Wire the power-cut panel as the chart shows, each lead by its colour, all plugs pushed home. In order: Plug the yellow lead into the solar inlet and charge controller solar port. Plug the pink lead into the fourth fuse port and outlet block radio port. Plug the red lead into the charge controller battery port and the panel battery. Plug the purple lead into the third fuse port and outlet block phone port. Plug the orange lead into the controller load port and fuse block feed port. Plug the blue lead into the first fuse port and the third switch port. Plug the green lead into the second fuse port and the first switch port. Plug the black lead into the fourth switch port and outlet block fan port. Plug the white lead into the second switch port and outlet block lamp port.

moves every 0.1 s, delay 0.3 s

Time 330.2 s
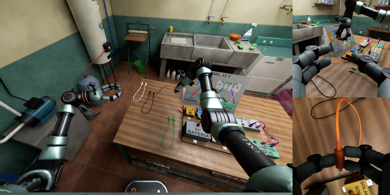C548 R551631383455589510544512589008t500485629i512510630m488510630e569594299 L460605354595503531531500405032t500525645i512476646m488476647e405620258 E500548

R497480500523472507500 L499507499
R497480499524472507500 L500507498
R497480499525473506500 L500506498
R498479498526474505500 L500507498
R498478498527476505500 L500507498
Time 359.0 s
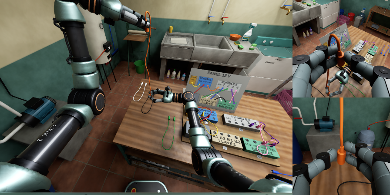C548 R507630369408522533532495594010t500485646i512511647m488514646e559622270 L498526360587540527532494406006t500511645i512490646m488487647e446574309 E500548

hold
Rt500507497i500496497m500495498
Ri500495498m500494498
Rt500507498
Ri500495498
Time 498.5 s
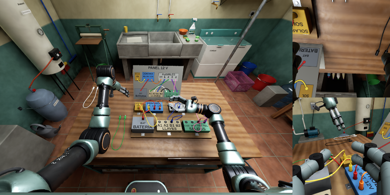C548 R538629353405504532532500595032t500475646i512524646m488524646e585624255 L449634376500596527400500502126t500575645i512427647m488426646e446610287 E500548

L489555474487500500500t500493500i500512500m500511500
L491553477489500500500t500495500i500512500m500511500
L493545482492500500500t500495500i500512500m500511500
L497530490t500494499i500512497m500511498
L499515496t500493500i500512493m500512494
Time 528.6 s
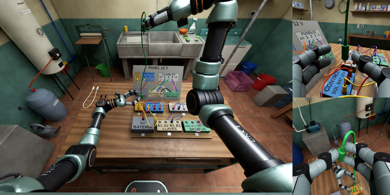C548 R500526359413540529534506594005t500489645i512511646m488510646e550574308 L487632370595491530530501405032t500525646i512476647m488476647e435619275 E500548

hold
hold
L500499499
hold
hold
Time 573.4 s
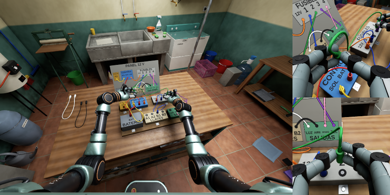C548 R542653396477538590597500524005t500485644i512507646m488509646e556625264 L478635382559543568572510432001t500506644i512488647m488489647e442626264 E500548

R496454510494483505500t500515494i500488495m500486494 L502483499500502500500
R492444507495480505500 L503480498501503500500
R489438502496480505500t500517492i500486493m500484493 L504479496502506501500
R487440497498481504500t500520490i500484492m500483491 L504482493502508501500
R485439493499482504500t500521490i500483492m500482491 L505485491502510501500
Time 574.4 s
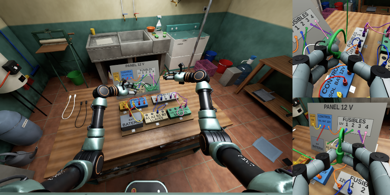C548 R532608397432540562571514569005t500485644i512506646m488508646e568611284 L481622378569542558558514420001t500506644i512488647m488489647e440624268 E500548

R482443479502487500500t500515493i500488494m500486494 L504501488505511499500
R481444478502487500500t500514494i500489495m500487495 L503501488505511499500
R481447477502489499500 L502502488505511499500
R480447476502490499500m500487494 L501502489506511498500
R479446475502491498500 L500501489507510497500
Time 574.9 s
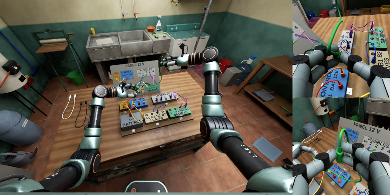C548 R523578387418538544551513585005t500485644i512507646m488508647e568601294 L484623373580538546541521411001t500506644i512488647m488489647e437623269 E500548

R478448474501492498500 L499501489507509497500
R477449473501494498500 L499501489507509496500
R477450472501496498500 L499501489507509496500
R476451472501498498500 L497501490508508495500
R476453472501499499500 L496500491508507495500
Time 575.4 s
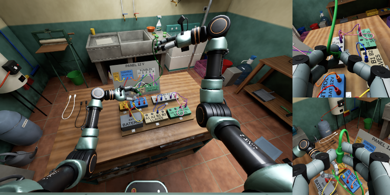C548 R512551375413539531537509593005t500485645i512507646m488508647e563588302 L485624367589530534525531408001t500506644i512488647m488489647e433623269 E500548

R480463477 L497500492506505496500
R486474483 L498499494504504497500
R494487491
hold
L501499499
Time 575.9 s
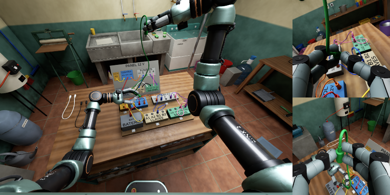C548 R500528362413541529534507594005t500485645i512507646m488508647e552575308 L484625363595518525516541410001t500506644i512488647m488489647e430623268 E500548

R501499499501500500500 L501499499501500500500
L500499498
L500499498
hold
hold
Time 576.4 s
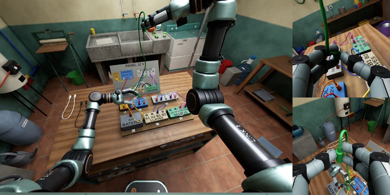C548 R499526361413541529534506594005t500485645i512507646m488508647e550573308 L483625362595517524515542410001t500506644i512488647m488489647e429623268 E500548

R501499498 L502499499
hold
R501499498
hold
hold
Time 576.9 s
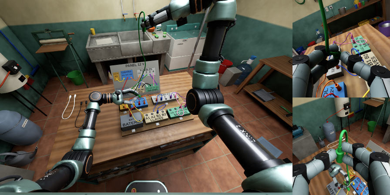C548 R499526361413541529534506594005t500485645i512507646m488508647e550573308 L484625362595517524516542410001t500506644i512488647m488489647e430623268 E500548

Lt500488494i500514494m500513494
L501499499t500500498i500504497m500502497
Lt500514501i500492499m500491499
Lt500518502i500488500m500487500
Lt500518502i500486501m500485502
Lt500510501i500492501m500491501
Lt500503500i500497500m500496500
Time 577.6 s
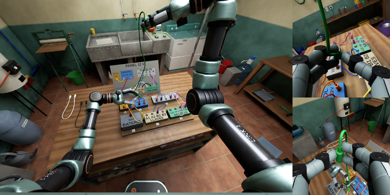C548 R499526361413541529534506594005t500485645i512507646m488508647e550573308 L484625362595517524516542410004t500510644i512488646m488489645e430623268 E500548

hold
hold
hold
Lm500501500
L500499498
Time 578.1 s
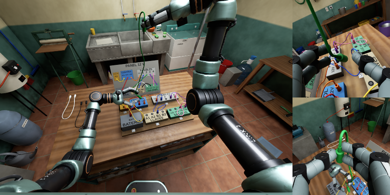C548 R499526361413541529534506594005t500485645i512507646m488508647e550573308 L484625362595517525516542410033t500526646i512476647m488476646e430623268 E500548

hold
hold
L495499497498499499500
L487500494494498496500
L477500491490497493500
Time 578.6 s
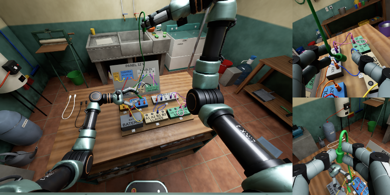C548 R499526361413541529534506594005t500485645i512507646m488508647e550573308 L484625362595517525516542410032t500526645i512476646m488476646e430623268 E500548

L468500488486496491500
L464499485484495489500
L464497484483495489500
L469496486485497490500
L477496490489498492500
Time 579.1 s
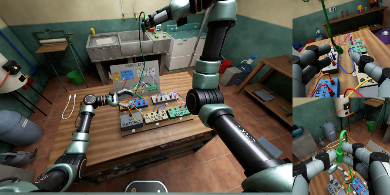C548 R499526361413541529534506594005t500485645i512507646m488508647e550573308 L474625359596512527523527406032t500526645i512476646m488476646e422624264 E500548

L487497494494498495500
R502500499
L500498498
hold
hold
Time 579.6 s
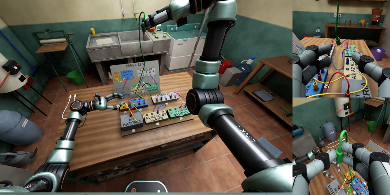C548 R499526361413541529534506594005t500485645i512507646m488508647e551573308 L460624354595504531531501405032t500526645i512476646m488476646e410623256 E500548

hold
hold
L511508507498500492500
L524515515495499484500
L540517519494499480500
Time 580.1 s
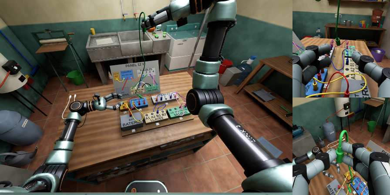C548 R499526361413541529534506594005t500485645i512507646m488508647e551574308 L460623354595504531531500405032t500526645i512476646m488476646e410623256 E500548

L550514519495499481500
L545506514497499487500
L531499508498499494500
L515497503
L505498499
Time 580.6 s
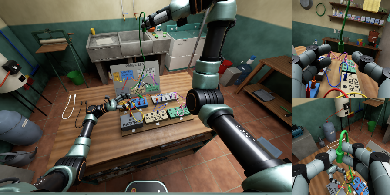C548 R499527361414541529535506594005t500485645i512507646m488508647e550574308 L477630362592479532529483406032t500526645i512476646m488476646e430624265 E500548

hold
hold
hold
L500499499
hold
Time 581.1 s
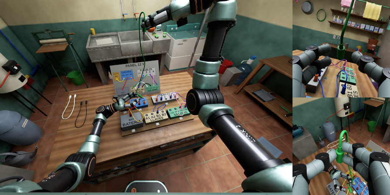C548 R499526360413541529534506594005t500485645i512507646m488508647e551574308 L483630364591476533529481406032t500526645i512476646m488476646e433624267 E500548

hold
hold
hold
hold
hold
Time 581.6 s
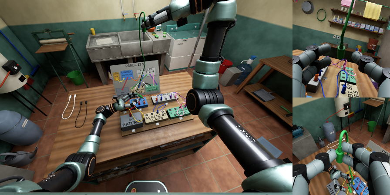C548 R499526360413541529534506594005t500485645i512507646m488508647e550574308 L483630364591476533529481406032t500526645i512476646m488476646e433624266 E500548

L505496502502499495500t500498500i500501500m500501500
L510494505504498491500t500495498i500504499m500503499
L508496504t500495500i500505500m500504500
L504498501501500498500t500496500
Lt500497501i500504501m500503501
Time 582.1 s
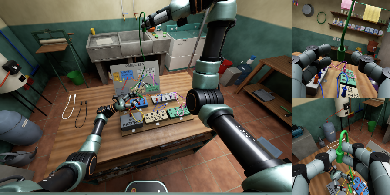C548 R499526361413541529534506594005t500485645i512507646m488508647e551574308 L485629365589470534530482406030t500524645i512477646m488477646e435623268 E500548

Lt500496500i500504500m500504500
Lt500496500i500505500m500504500
Lt500495500i500505500m500505500
Lt500496500i500505500m500504500
Lt500496500i500505500m500504500
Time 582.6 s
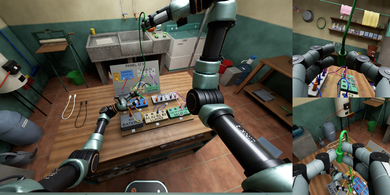C548 R499526360413541529534506594005t500485645i512507646m488508647e551574308 L486628365588468534529482406018t500518645i512483647m488482646e436623269 E500548

Lt500496500i500505500m500505500
Lt500496500i500505500
Lt500496500i500505500m500505500
Lt500496500i500506500m500505500
Lt500496500m500505500
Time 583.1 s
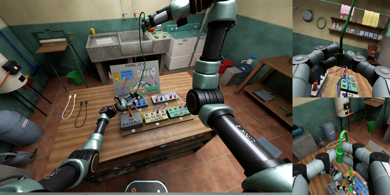C548 R499526361413541529534506594005t500485645i512507646m488508647e550574308 L486628365589468534529482406006t500512645i512490647m488488647e436623269 E500548

Lt500496500m500505500
Lt500497499i500503499m500502499
Lt500494497i500506497m500505498
Lt500490495i500509496m500508496
Li500509496
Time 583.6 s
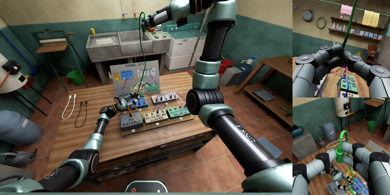C548 R499526361413541529534506594005t500485645i512507646m488508647e550574308 L486628365589468534529482406000t500507645i512495647m488494647e436623269 E500548

hold
hold
Li500507497
hold
hold
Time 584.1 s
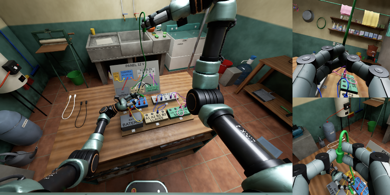C548 R499526361413541529534506594005t500485645i512507646m488508647e550574308 L486628365589468534529482406000t500504644i512498646m488497645e436623269 E500548

hold
hold
hold
hold
hold
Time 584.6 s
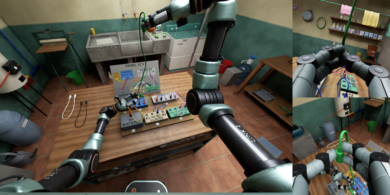C548 R499526361413541529534506594005t500485645i512507646m488508647e550574308 L486628365589468534529482406000t500504644i512498646m488497645e436623269 E500548

hold
hold
hold
hold
hold
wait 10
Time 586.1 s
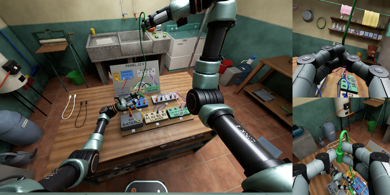C548 R499526360413541529534506594005t500485645i512507646m488508647e550574308 L486628365589468534529482406000t500504644i512498646m488497645e436623269 E500548

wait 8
Lt500495497i500504497m500503498
Lt500505500i500494500m500494500
Lt500517502i500483501m500483502
Lt500520502i500482501m500481502
Li500483501m500484501
Lm500491500
hold
hold
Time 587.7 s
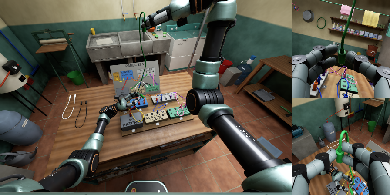C548 R499526360413541529534506594005t500485645i512507646m488508647e550574308 L486628365589468534529482406020t500520646i512483646m488482647e436623269 E500548

hold
hold
L494500497
L483503493500500501500
L471504488501500505500
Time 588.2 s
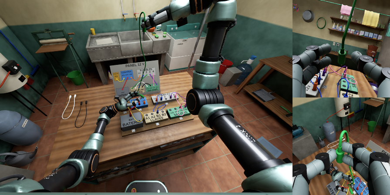C548 R499526360413541529534506594005t500485645i512507646m488508647e550574308 L486628365589468534529482406031t500525646i512476647m488476647e436623269 E500548

L460501485502501509500
L456493482503501515500
L457485479503501522500
L468482480503501522500
L481483484502501517500
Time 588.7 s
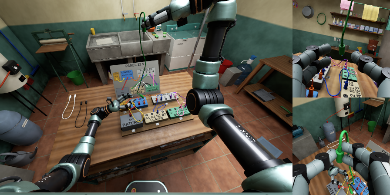C548 R499526360413541529534506594005t500485645i512507646m488508647e550574308 L469629360592479532531488405032t500525646i512476647m488476647e423624263 E500548

L491488490501501511500
hold
L501499499501500501500
hold
hold
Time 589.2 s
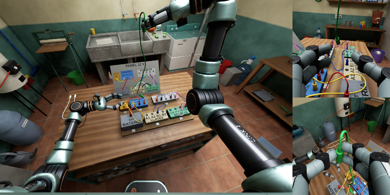C548 R499526361413541529534506594005t500485645i512507646m488508647e551574308 L460623354595504531531500405032t500525646i512476647m488476647e410623256 E500548

hold
R501497498 L504500500500500497500
R501496498 L508501503499500493500
R501495499 L512502507499500490500
R501494499 L515503508500500489500
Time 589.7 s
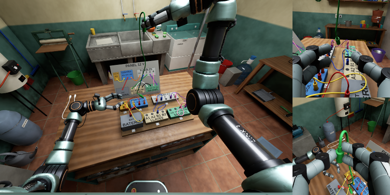C548 R499526361413541529534506594005t500485645i512507646m488508647e551573308 L460624354595502531531500405032t500525646i512476647m488476647e411623256 E500548

R501493499 L518503509500499488500
R501493498 L519502508499499488500
R501493498 L520500507499499489500
R501493498 L520499507499499491500
R501493498 L521499507499499493500
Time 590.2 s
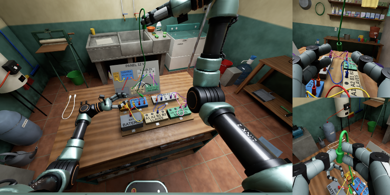C548 R499524361413541529534506594005t500485645i512507646m488508647e551571309 L467625358594485532531493405032t500525646i512476647m488476647e418624259 E500548

R501493498 L521497507500500493500
R501493498 L520495506500500495500
R501493498 L519495505500500497500
R500494498 L515495504500500498500
R500496498 L511495502
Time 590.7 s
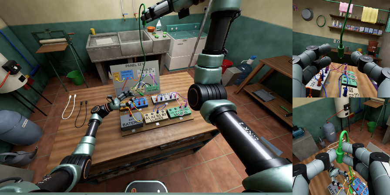C548 R499520361413541529534506594005t500485645i512507646m488508647e551568309 L479624363590470533530487406032t500525646i512476647m488476647e430625265 E500548

L506497500
hold
hold
hold
hold
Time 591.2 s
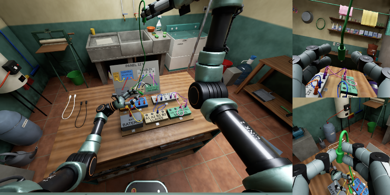C548 R499519360413541529534506594005t500485645i512507646m488508647e551567310 L483623364589469533530486406032t500525646i512476647m488476647e434624267 E500548

hold
hold
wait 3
L504497501497501504500
R500498498 L508495503495502507500t500499500
L511493504496501505500t500496499i500503499m500503499
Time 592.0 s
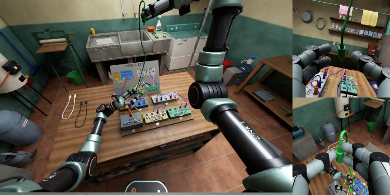C548 R499519360413541529534506594005t500485645i512507646m488508647e551567310 L483623364589469533530486406032t500525646i512476647m488476647e434624267 E500548

L513495503t500498500i500502500m500502500
L509497501t500496499i500503500m500503500
L503498500t500501500i500500501m500501500
hold
Lt500497500i500504500m500503500
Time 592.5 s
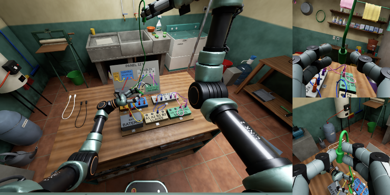C548 R499519360413541529534506594005t500485645i512507646m488508647e551567310 L488621366592476533529483406028t500522645i512478646m488477646e436624268 E500548

Li500506499m500504500
hold
Lt500496500i500505500m500504500
Lt500496500i500504500m500504500
Li500504500m500504500
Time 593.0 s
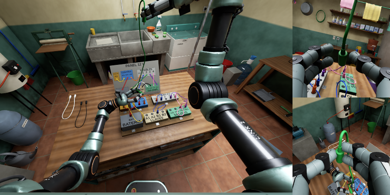C548 R499519360413541529534506594005t500485645i512507646m488508647e551567310 L489621366592476533529483406023t500520645i512481647m488480646e436624268 E500548

Lt500496500i500505500m500504500
Lt500496500i500505500m500504500
Lt500498500m500504500
Lt500499500i500501500m500501500
Lt500496498i500503498m500503499
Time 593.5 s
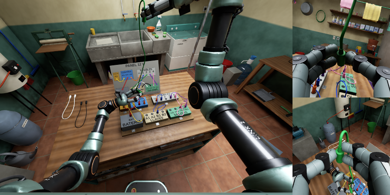C548 R499519360413541529534506594005t500485645i512507646m488508647e551567310 L488621366592476533529483406011t500515645i512487647m488486646e436624268 E500548

Lt500491496i500506497m500505497
Lt500489495i500509496m500507497
Li500508497
Lm500507497
hold
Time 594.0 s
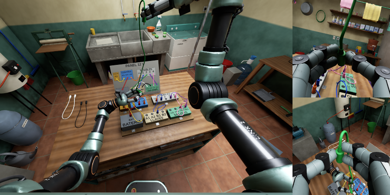C548 R499519360413541529534506594005t500485645i512507646m488508647e551567310 L488621366592476533529483406008t500514645i512489646m488487646e436624268 E500548

Li500508497
R502501500 L500498500t500489496i500510497m500509497
R508510506 L496495504500501502500t500484493i500514494m500513495
R515522515t500513495i500489495m500488495 L493492507499501504500t500483492
R523535523499502501500i500490495 L497492509498502509500i500514494
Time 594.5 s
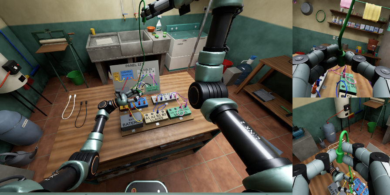C548 R499519360413541529534506594005t500485645i512507646m488508647e551567310 L488621366592476533529483406008t500513645i512489646m488488646e436624268 E500548

R527543527499503501500 L505492510498502513500t500483492m500513494
R528547529499506501500t500513495 L510493508498501516500
R526547528499508501500 L511495505498499517500
R524549527498511500500 L509496505498496517500
R522550526498512499500 L507496506498494516500
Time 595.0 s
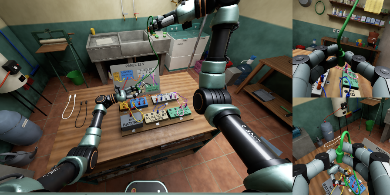C548 R508533370414540531537507593006t500485645i512507646m488508647e559575308 L488618371594488531529484406006t500512644i512489646m488488646e434621273 E500548

R521552524498514499500 L505495507498493515500
R520551523499516499500 L502493508499491514500
R520552521499517498500 L499491508500489513500
R521554520500519497500 L496489508501488512500
R522552517501521496500t500514494i500489495m500487494 L493487508501487510500
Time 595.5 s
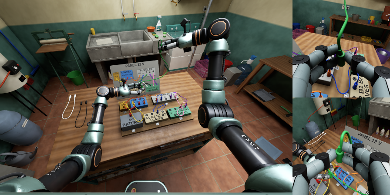C548 R521560385421542546554511584006t500485645i512507646m488508647e565591301 L492618375591518537539491409006t500512644i512489646m488488646e438620274 E500548

R523552514502523495500t500516492i500488494m500486493 L490485508501486509500
R526553510504526495500t500518492i500486494m500485493 L487483508502486508500
R527550505506528495500 L486482507503486506500
R523536500507525495500 L488484505503488505500
R517521497506518496500i500486493 L491488502502491503500
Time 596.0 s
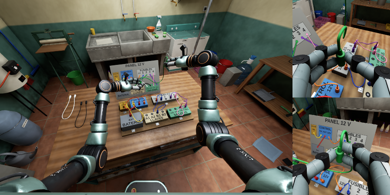C548 R535592398449545573583505555005t500485645i512507646m488508647e563610286 L488611381573536559562503422006t500512644i512489646m488488646e445621273 E500548

R508508497504510498500 L496493501
Rt500515493i500488494m500486494
Rt500512495i500490495m500489495 L500499500
hold
hold
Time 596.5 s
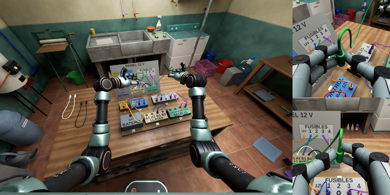C548 R545606398478540589597496526005t500485645i512506646m488508647e557619276 L483606384560538570573509432006t500512644i512489646m488488646e448621272 E500548

hold
L499499497
R499497498
hold
L500498499
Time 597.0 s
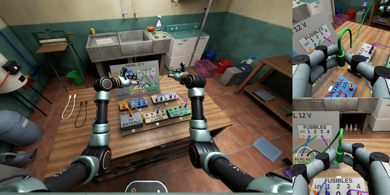C548 R545606398478540589597496526005t500485645i512507646m488508647e557619275 L483606384561537570573509432006t500512644i512489646m488488646e448621272 E500548

R500499499
hold
R500501499 L500500499
R499512499 L500507499
R497526499500499499500 L500516500
